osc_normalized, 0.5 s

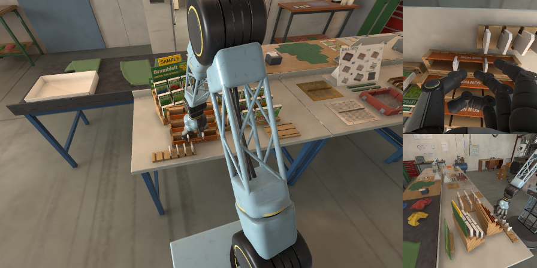R 712 10 115, 30 -8 -95, 9 99 -5, 14, tips 0 -18 175, 30 60 178, 0 19 178, -30 -25 119. Base. Camera 17 181 859, 66 -19 -73, -28 -96 0

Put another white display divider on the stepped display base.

[-0.191, 0.634, 0.017, -0.005, 0.050, 0.009, 0.82, 0.000, 0.000, 0.000, 0.000, 0.000, 0.000, 0.000, 0.000, 0.000, 0.000, 0.000, 0.000, 0.000, 0.000, 0.000]
